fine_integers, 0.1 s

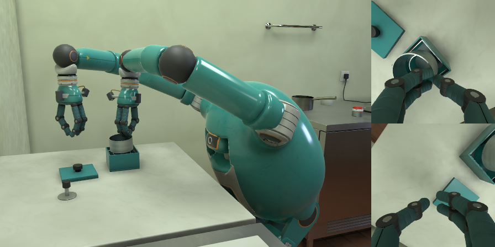R 613 -115 117, -1 2 -100, -68 73 2, 10, tips 0 -14 145, 12 13 146, -12 13 146. L 439 -83 104, 9 8 -99, -73 -67 -12, 0, tips 0 8 144, 12 -6 146, -12 -7 146. Base. Camera 661 956 375, -37 -90 -22, -93 38 1
61266,-11487,11710,-11510,29210,316,975,0,-1387,14510,1152,1295,14636,-1151,1302,14647,43925,-8284,10354,-27766,12246,-751,0,0,756,14420,1151,-575,14599,-1152,-750,14621,0,0,0

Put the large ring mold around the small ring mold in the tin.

61266,-11477,11710,-11510,29214,311,975,0,-1346,14505,1152,1221,14629,-1152,1281,14640,43933,-8085,8854,-27762,12235,-801,0,0,-1427,13126,1151,1208,13703,-1152,1219,13633,-22,10,0
